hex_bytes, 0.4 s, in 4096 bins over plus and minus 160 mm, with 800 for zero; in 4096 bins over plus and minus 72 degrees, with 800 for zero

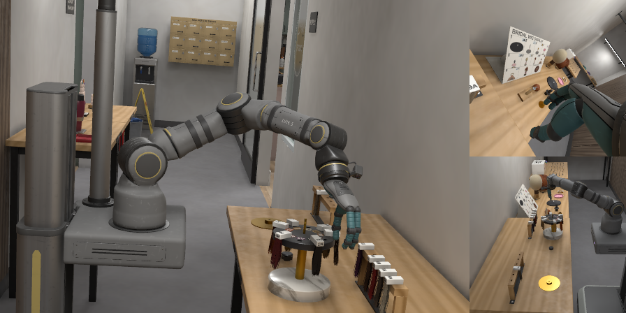R 247 385 1196, -4 100 -7, 28 -6 -96, 48, tips 13 9 105, 18 69 106, 3 70 106. Base. Camera 594, 2 19 98, 100 -8 0

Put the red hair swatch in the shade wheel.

B6A6CE8B57C985D4865FC800800800800800800800800800800800800
